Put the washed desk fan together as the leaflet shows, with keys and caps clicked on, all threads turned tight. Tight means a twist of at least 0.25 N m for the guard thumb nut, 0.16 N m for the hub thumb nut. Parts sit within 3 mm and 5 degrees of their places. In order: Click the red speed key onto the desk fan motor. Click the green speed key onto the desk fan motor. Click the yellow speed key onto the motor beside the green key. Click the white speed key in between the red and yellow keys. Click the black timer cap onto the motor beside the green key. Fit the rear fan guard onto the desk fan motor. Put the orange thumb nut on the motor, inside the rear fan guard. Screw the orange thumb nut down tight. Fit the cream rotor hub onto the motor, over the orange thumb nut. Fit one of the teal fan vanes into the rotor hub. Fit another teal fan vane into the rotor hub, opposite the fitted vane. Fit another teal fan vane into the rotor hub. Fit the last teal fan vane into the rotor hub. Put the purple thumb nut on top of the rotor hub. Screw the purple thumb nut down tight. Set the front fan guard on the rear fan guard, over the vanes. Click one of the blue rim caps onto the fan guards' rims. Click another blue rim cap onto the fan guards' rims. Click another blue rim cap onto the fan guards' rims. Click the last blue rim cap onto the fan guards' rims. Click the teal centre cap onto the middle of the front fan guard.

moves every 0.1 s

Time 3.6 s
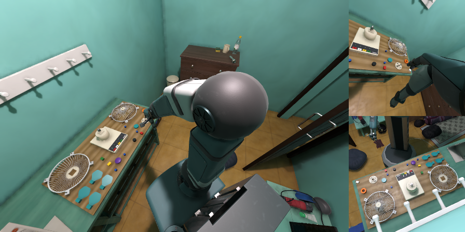C550 R464641357499600499445500583096t515488623i521606624m504606625e520530281

B500500485
R499499500 B503500496
B515500500
B531500501
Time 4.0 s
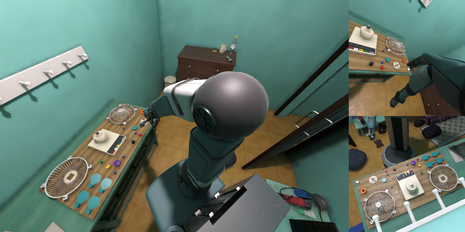C550 R463640357499600500444500583096t515488623i521606624m504606625e520530281

B545500501
B551500501
B551500500
B543500500
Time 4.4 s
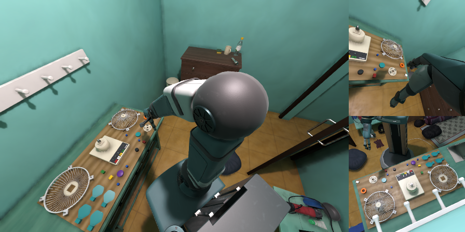C550 R464641357499600499445500583096t515488623i521606624m504606625e522530279

B529500500
B512500502
B502500511
B499500528
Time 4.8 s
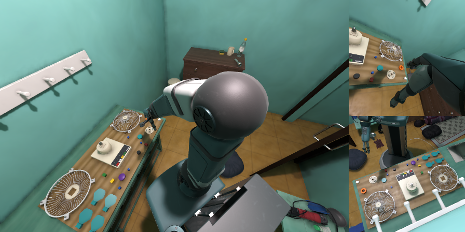C550 R463641357499600499445500583096t515488623i521606624m504606625e520530282

B499500547
R499501501 B500500559
R500500499 B500500564
B500500562
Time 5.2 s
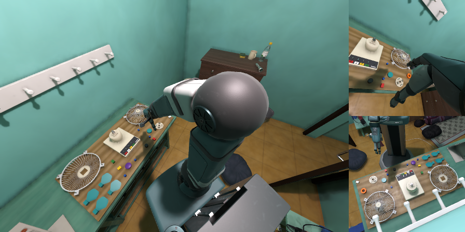C550 R464641357499600499444500583096t515488623i521606624m504606625e520530281

B500500554
B500500539
B500500520
hold
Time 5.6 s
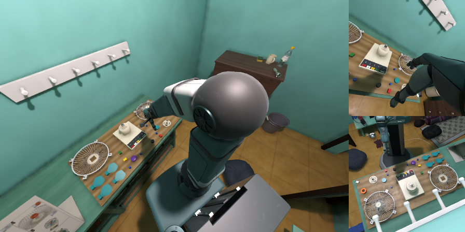C550 R464641357499600499444500583096t515488623i521606624m504606625e520530281

R501500501
hold
R500500500
hold
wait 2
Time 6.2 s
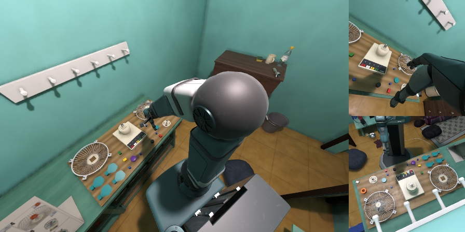C550 R464641357499600499445500583096t515488623i521606624m504606625e520530281

Ri499500500m500490500
Ri497500500m500466493
Ri495500500m501445471
Ri495500500m502450457
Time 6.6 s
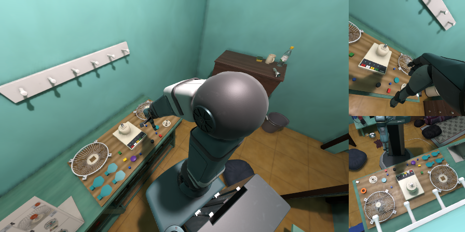C550 R464641357499600499445500583080t515488623i518605624m504561609e520530281

Rm502471460
hold
hold
Rm500499495
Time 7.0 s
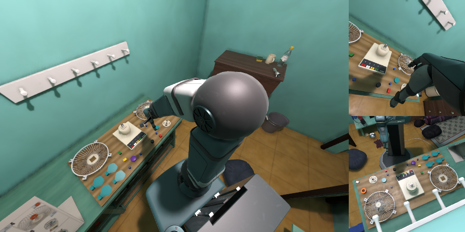C550 R464641357499600499445500583072t515488623i515605624m506544578e520530281

Rm500500496
hold
hold
R502510504501500499500t500504501i500492501
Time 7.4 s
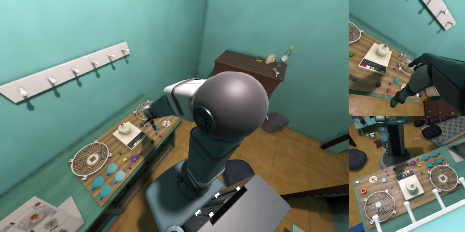C550 R464641357499600499445500583072t515488623i515605624m506544574e520530281

R504522509t500512502i500483502
R505539514503498497500t500511501i500484501
R506551517504496495500t500513500i500487500
R507559518505494494500t500510500i500488500
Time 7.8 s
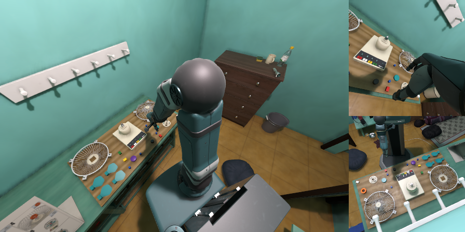C550 R466659363504600504441500581048t515502624i515586625m506544574e511532296

R507562519506492493500t500511500i500487500
R507563519507491493500t500513500i500488500
R507563518507492493500t500511500i500489500
R508562518506493493500t500510500i500495500
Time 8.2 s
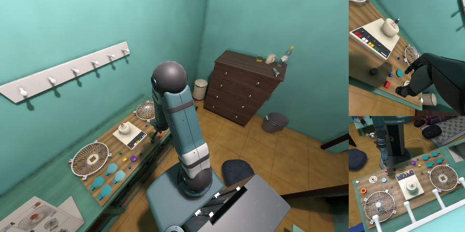C550 R469685371513598513432499573027t515515625i515572625m506544574e497545322

R507559517505494494500t500509500i500496500
R506549514504496496500t500501499i500496499
R505536510503497497500t501514497i502482496m500500498
R503519505t500504499i500496499m500500499
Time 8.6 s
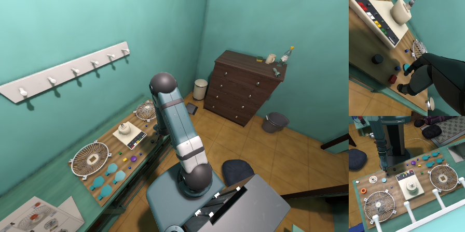C550 R471703376518597519428500569013t516525623i516562624m506544573e490563340

Rt501518496i502486496m500500498
Rt499497501i498509502m500500501
hold
R499502499i498511503
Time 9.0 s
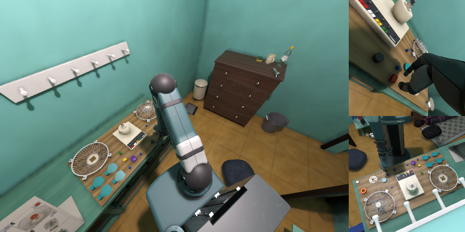C550 R471704377518596519428500569014t515526624i515567625m506544574e490564341

R496510496500498500500m500500501
R494518493501496499500
R496520495
R499517499t500505501i500494500
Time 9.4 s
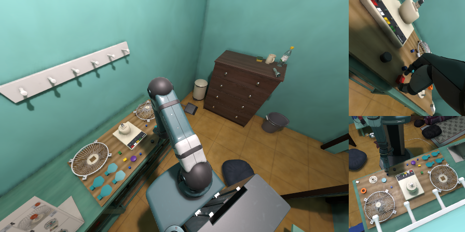C550 R470711375518596520425500566017t515524624i515569626m506544574e487570344

R500510500t500504501
Rt500505500i500494499
Rt501506500i501493500
Rt501503499i501497499m500500499
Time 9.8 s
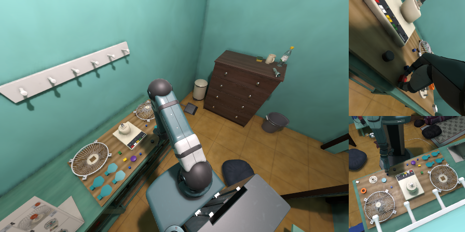C550 R470712375518596521425500566011t515528625i515564626m506544574e486573345

Rm500500498
R501500500500501500500
R501500501496507504500i500498499m500500498
R501500502493515508500
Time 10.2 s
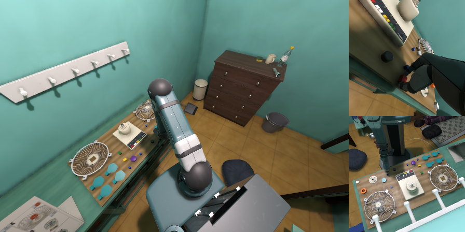C550 R470712375516597516430500571011t515528624i516564625m506544572e486572345

R502500503491521512500
R502500503490523513500
R502499502492522513500
R502500501494518511500t500502500i500498500
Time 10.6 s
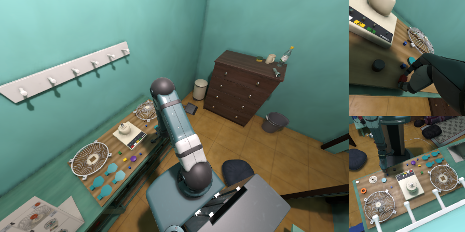C550 R470712375500600501455499590011t515528624i516564625m506544572e488572346

R502500501497510506500t500501500i500499500
Rt500499500i500501500
Rt500497500i500503500
R500500500500500500500t500496500i500504500
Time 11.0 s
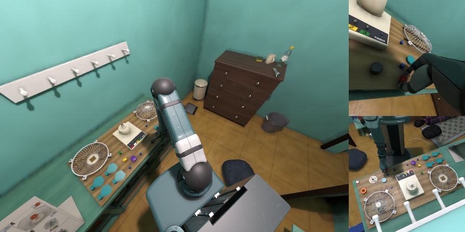C550 R470712376497600499461500592014t515526625i516566625m506544572e489572346

hold
Rt500499500m500500501
Ri500502500m500500502
hold
hold
Rm500500501
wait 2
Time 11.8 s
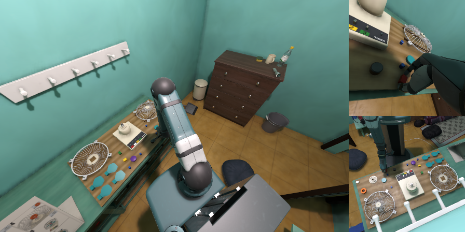C550 R470712375497600499461500592017t515524625i516569626m506544574e489572346

R500500498500497498500
R500500497501495497500t500506500i499495500
hold
Ri500494500
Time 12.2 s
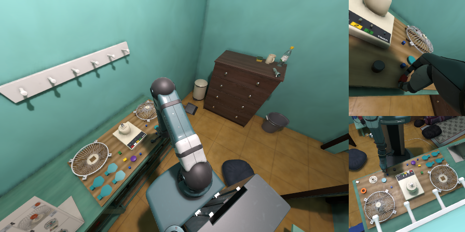C550 R470712375500600500457500590011t515528625i515566626m506544574e489572346

Rt500505500i501494500
Rt500504499i501495499
Rt501511496i502488496m500500497
Rt502518494i503482493
Rt502520493i503481493m500500497
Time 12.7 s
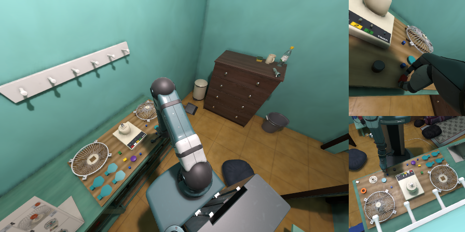C550 R470712375500600500457500590009t515530624i516563625m506544572e489572346

Rm500500497
Rm500500497
Rm500500497
Rm500500497
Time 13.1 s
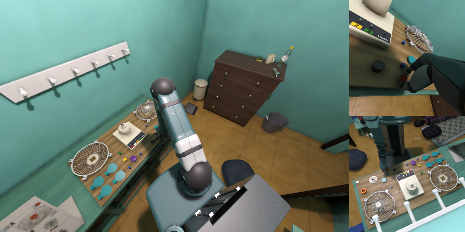C550 R470712375500600500457500590008t515530624i516563625m507544568e489572346

hold
R499498499500499500500m500500497
R491490496500497500500
R481481492500494500500m500500497
R466478487500490500500
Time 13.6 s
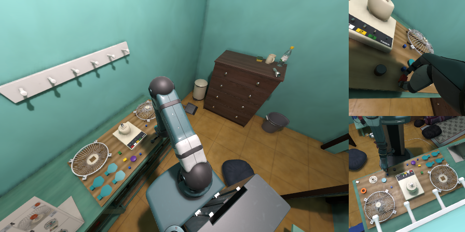C550 R466708373500600500453500588008t515530624i516563625m507544565e487568342

R452480481500487500500
R444485478500485500500t503519494m500501499
R442489477500485500500
R441491476500486500500
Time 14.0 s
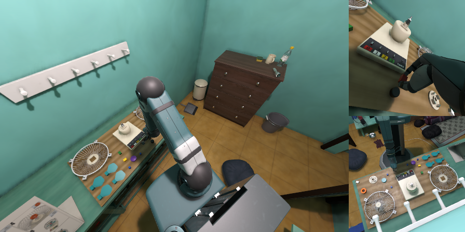C550 R446702365500600500436500577009t516530624i516563625m507545563e478563332

R441494476499486501500
R442497475500487501500
R445500476500488501500
R455504481500491500500
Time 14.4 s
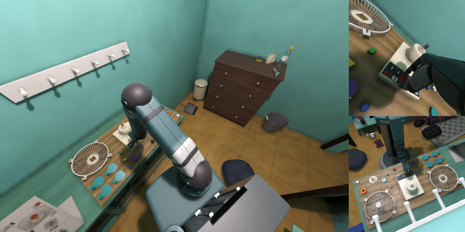C550 R423700356500600500423500563009t516530624i516563625m507545563e468564323

R468506486499494500500
R483505492500497500500
hold
hold
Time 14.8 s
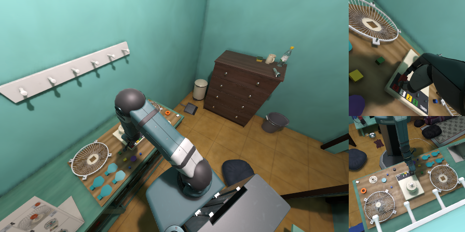C550 R414702352500600500419500559009t516530624i516563625m507545563e464566321

R500500499500500501500
hold
hold
R500502499
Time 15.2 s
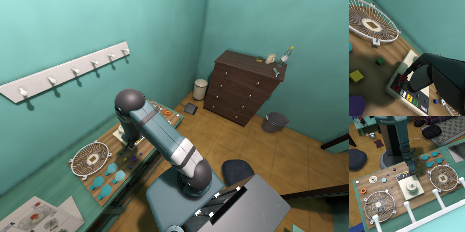C550 R414702352499600500419500559009t516530624i516563625m507545563e464567321

R500505499
R500506499
R500505500
hold
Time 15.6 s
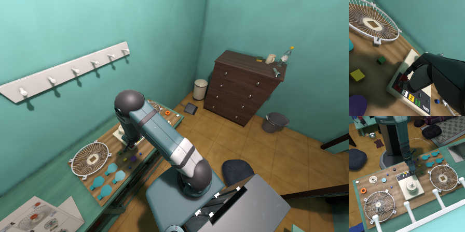C550 R414704351499600500419500559009t516530624i516563625m507545563e463568321

hold
R499502501
hold
hold
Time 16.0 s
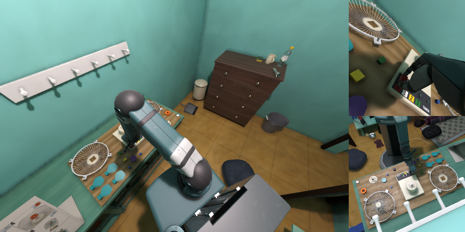C550 R414704351499600500419500559009t517530624i516563625m507545563e463568321

R499502500500499500500
R500501499
hold
R501500499
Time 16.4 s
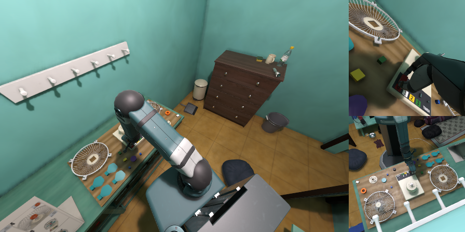C550 R414704351500600500419500558009t516530624i516563625m507545563e463568321

R502500499
hold
R502500500500500500500
R502500501
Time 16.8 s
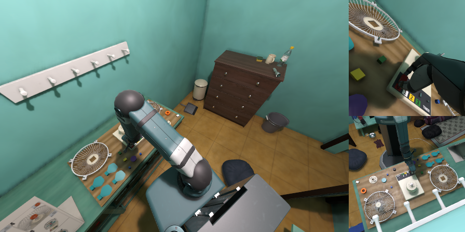C550 R414704351500600500419499558009t516530624i516563625m507545563e463568321

R501500501500501500500
R500500501
R500500501
R499500501
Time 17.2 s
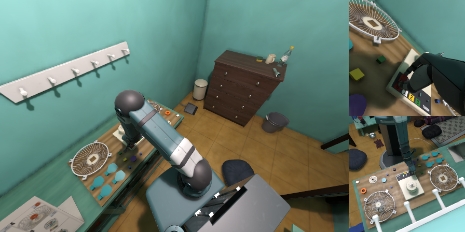C550 R414704352499600500419499559009t516530624i516563625m507545563e463568321

R498500501500500500500
R498500500
hold
R499500499
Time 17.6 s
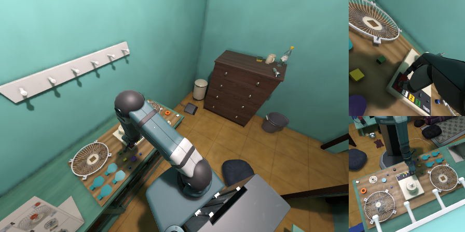C550 R414704352499600500419500559009t516530624i516563625m507545563e463569321

R500500499
hold
hold
R500505500499501501500t504530488i505472488
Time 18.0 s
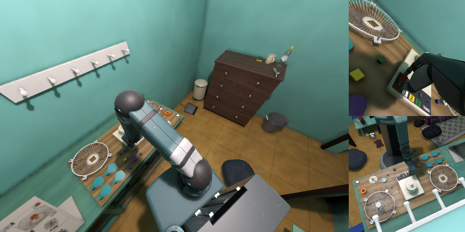C550 R414704351499600500419499559009t516530624i516563625m507545563e463568321

R500510500498503501500t505539481i507463481
R500513500498504501500t506539480i508463480
R501514500498503501500t506540480
R500513500t505539480i508463479
